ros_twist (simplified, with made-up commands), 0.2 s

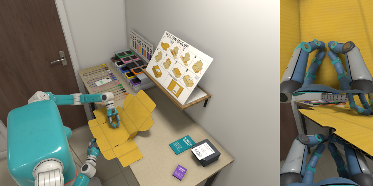R 292 43 823, 53 85 2, 61 -37 -70, 13, tips 0 -13 123, 13 0 123, 0 13 124, -13 0 123. L 446 60 871, -5 -71 -70, -75 -43 50, 13, tips 0 13 124, 12 0 123, 0 -13 123, -13 0 123. Base. Camera 196 -764 1900, 36 67 -65, 88 -47 0

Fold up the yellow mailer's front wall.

right_twist: {linear: {x: 0.001, y: 0.007, z: 0.144}, angular: {x: -0.20, y: 0.17, z: 0.01}}
right_gripper: {position: 0.013}
right_thumb: {thumb_x: 0.000, thumb_y: 0.000, thumb_z: 0.000}
right_index: {index_x: 0.000, index_y: 0.000, index_z: 0.000}
right_middle: {middle_x: 0.000, middle_y: 0.000, middle_z: 0.000}
right_ring: {ring_x: 0.000, ring_y: 0.000, ring_z: 0.000}
left_twist: {linear: {x: 0.000, y: 0.000, z: 0.000}, angular: {x: 0.00, y: 0.00, z: 0.00}}
left_gripper: {position: 0.034}
left_thumb: {thumb_x: 0.000, thumb_y: 0.000, thumb_z: 0.000}
left_index: {index_x: 0.000, index_y: 0.000, index_z: 0.000}
left_middle: {middle_x: 0.000, middle_y: 0.000, middle_z: 0.000}
left_ring: {ring_x: 0.000, ring_y: 0.000, ring_z: 0.000}
cmd_vel: {linear: {x: 0.000, y: 0.000}, angular: {z: 0.00}}
